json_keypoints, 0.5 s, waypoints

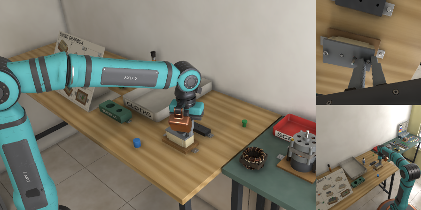R 549 -213 69, -1 1 -100, 43 -90 -1, 14. Camera -139 -850 762, 57 64 -52, 71 -70 -9
{"arm": {"points": [549.3, -213.8, 189.5, 541.4, -198.0, 69.6, 555.9, -228.3, 69.3]}}

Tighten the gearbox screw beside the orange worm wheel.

{"arm": {"points": [548.4, -213.2, 190.0, 531.7, -215.3, 70.0, 565.1, -211.5, 70.0]}}
